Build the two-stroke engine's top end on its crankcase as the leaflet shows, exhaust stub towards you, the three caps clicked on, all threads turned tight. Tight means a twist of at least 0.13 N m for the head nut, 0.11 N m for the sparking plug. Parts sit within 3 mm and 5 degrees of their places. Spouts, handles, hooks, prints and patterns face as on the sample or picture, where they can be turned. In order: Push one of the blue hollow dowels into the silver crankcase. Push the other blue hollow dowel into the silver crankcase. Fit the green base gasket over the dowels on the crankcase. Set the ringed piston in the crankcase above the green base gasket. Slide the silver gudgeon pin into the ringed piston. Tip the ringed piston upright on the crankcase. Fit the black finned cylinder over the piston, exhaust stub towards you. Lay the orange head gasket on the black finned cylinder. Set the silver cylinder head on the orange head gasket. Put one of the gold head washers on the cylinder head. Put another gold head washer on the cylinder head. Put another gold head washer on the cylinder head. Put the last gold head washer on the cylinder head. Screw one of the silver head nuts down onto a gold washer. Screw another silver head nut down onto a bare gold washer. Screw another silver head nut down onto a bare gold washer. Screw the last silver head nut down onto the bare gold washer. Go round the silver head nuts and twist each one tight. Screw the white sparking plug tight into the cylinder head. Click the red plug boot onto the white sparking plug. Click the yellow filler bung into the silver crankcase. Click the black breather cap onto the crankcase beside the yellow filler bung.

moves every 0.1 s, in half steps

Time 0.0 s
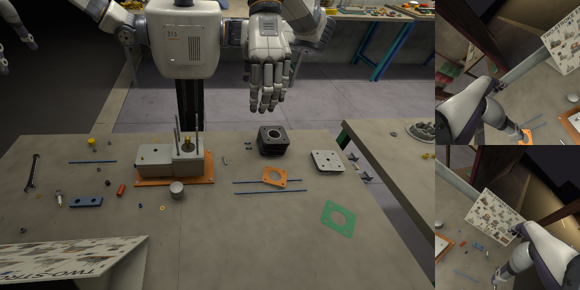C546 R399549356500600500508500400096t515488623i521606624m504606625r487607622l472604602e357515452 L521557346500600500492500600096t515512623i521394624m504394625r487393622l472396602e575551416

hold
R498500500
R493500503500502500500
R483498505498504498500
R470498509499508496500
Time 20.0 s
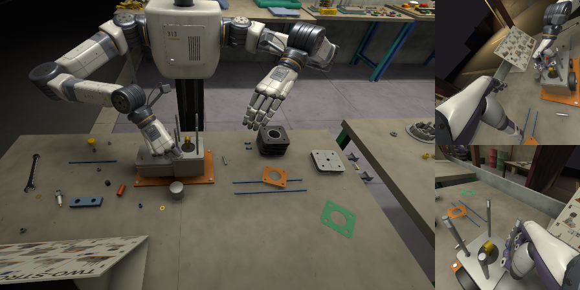C546 R476627360541589519542500409000t518535606i520554607m507545563r490543556l478542551e369592405 L534588364489599487564517575096t515512623i521394624m504394625r487393622l472396602e604577445

hold
hold
Rt501503499i500497498
Rt500499500i500499500
Rt500498500i500502500
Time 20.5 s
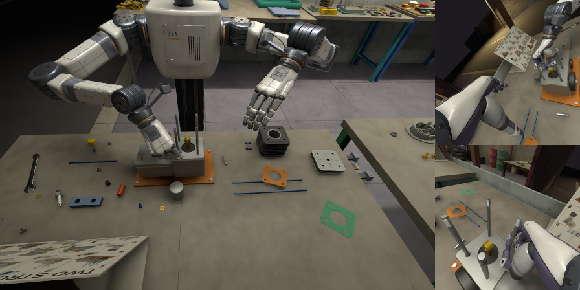C546 R476627360540590519542500409001t518534606i520555608m507545563r490543556l478542551e369593405 L534588364489599487564517575096t515512623i521394624m504394625r487393622l472396602e604577445

Rt499496500i500504500
Rt500496501
Rt500497500
Rt500501500i499504500m500499505r500499502l500500502
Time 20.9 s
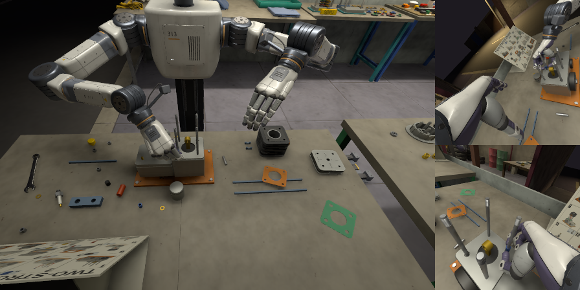C546 R475627360540590519542500409007t518529607i520559608m507545563r490543556l478542551e369593405 L534588364489599487564517575096t515512623i521394624m504394625r487393622l472396602e604577445

Rm500499506r500498506l501498505
R500496500i499502500m500500506r500499504l501496505
R500486498500500502500t500501500i499501500m499500506l501498505
R502478498497500504500m499500505r500498503l500500503
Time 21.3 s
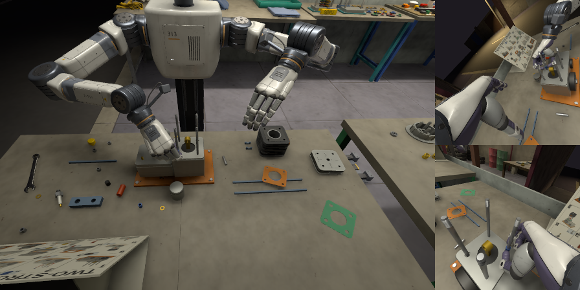C546 R475626360540590519541500409007t518531606i519562608m506544570r490541561l479539556e369592405 L534588364489599487564517575096t515512623i521394624m504394625r487393622l472396602e604577445

R502476500497500504500i499500500r500498504l500500503
R502484500
R500492500500500502500m500500501r500500502
hold
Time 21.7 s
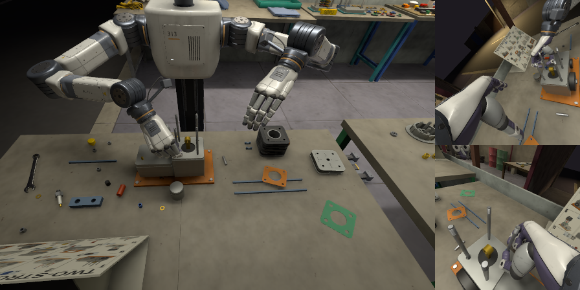C546 R476622360538591517541500409006t518532607i518562608m506543573r490539565l478539559e370590404 L534588364489599487564517575096t515512623i521394624m504394625r487393622l472396602e604577445

R500500500r500501501
hold
Rt500505500i501495500
hold
Ri501495500
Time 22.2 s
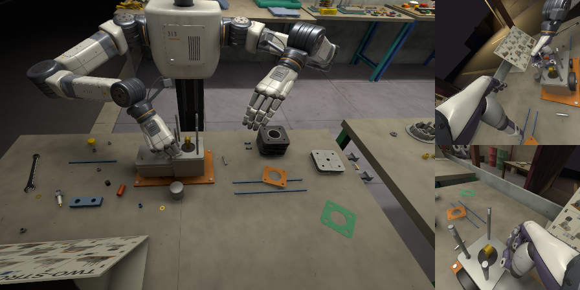C546 R476622360538591517542500409001t518535607i519558608m506543574r490540566l479539559e370590404 L534588364489599487564517575096t515512623i521394624m504394625r487393622l472396602e604577445

Rt500498500i500495500
Ri500495500
Ri500495499
Rt500503498i500498498
Rt500506497i501497497m500500497r500500498l500501498
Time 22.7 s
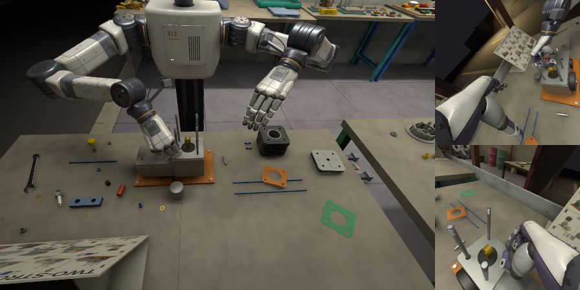C546 R476622360538591517541500409001t518533607i519553608m506543574r490540566l479539559e370590404 L534588364489599487564517575096t515512623i521394624m504394625r487393622l472396602e604577445

Rt500505498r500500497l501500497
Ri501496498m500500497r500500497l501501497
Rm500500497r500500497l501501498
Rt500504498m500500497r500500497l500500498
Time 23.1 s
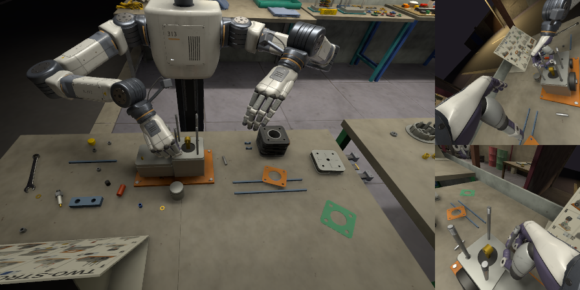C546 R476622360538591517541500409000t518535606i519553607m506544570r490540562l479540556e370590404 L534588364489599487564517575096t515512623i521394624m504394625r487393622l472396602e604577445

Rm500500497r500500497l500500498
hold
Rm500500497r500501497l500501498
R500508500e498496500
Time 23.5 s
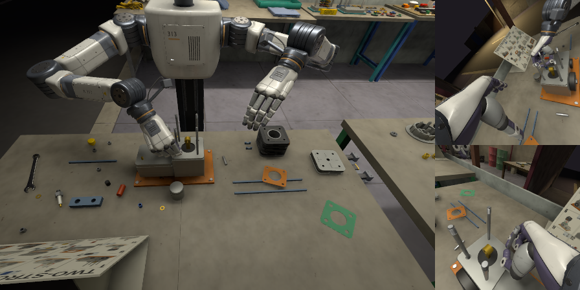C546 R476622360538591517541500409000t518535606i519553607m506544566r490541558l479541553e370590404 L534588364489599487564517575096t515512623i521394624m504394625r487393622l472396602e604577445

R502522500m500500497l500501498
R504532501i500496498m500501498r499501499l500501498
R504538501t500504499i500495498
R504552501t500506499m500501499r500501499
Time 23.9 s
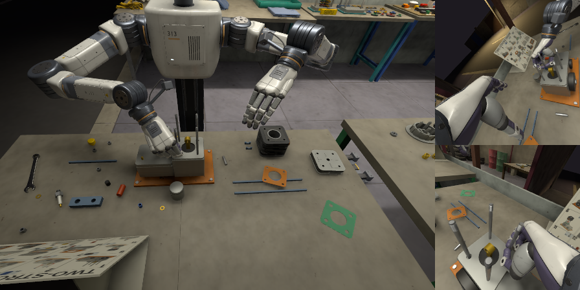C546 R476624360539591516542498409000t519536603i520552605m506544563r490542557l478542551e370591404 L533587365489598487564517575096t515512623i521394624m504394625r487393622l472396602e604577445

R502564500r500501499
R500566498t499504501 L501504494
R494552497r500501499
Rt498504500i500498501
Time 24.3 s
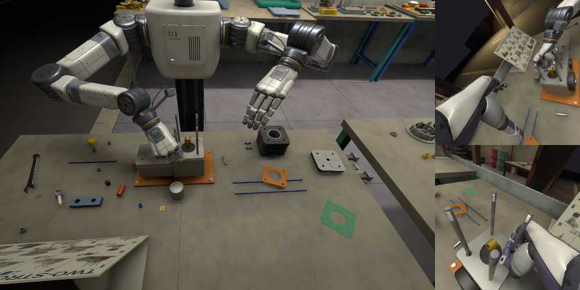C546 R477630361539591516542498409000t520538604i520549604m506545563r490543556l478542551e370594404 L534587365489598487564517575096t515512623i521394624m504394625r487393622l472396602e604577445

hold
hold
R491506494t498503500i500500501m500500501r500500501
R485484493t497498502i499506502m500498503r500499504l501498502
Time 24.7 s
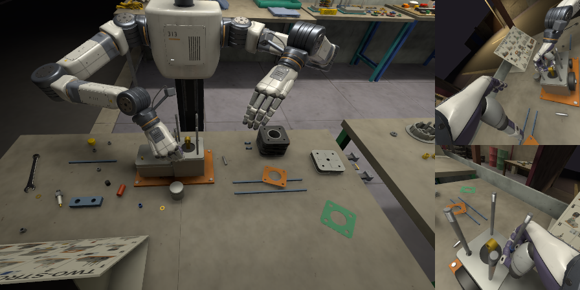C546 R477630361538591517542500409000t520538604i520549605m506545563r490543556l478542551e370593404 L534588365489598487564517575096t515512623i521394624m504394625r487393622l472396602e604578445

R479474494t497493503i498513502m500500506r500498508l500499505
R474472495t497492501i498513501m500499506r500499506l500498505
R480482498t498495500i499510501r500500502
Rt499497499i499504500m500500502r500500502l500500502
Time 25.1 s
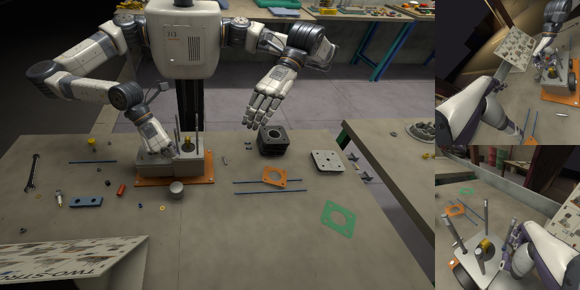C546 R473625360538591517541500409009t517530607i518564608m506543570r490541563l478539556e368591405 L533587364489599487564517575096t515512623i521394624m504394625r487393622l472396602e603577445

Rt500500499i500501500m500500505l501500502
R502502500
Rm500500502r500500502l500500502
Rm500500501r500499501l500500502
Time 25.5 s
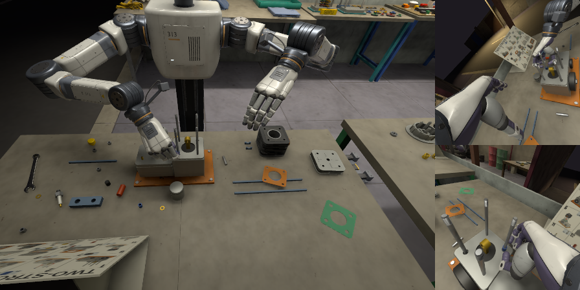C546 R473625360538591517541500409010t517530606i518565608m506543574r490541565l479539558e368591405 L534588364489599487564517575096t515512623i521394624m504394625r487393622l472396602e604577445

Rt500502500i500498500l500500501
Rt501507497i501493497m500500498r500500498l501500499
Rt500503499i500497499m500501500r499500500l501500500
Rt501508497i501493497m500501498r500500498l500500498
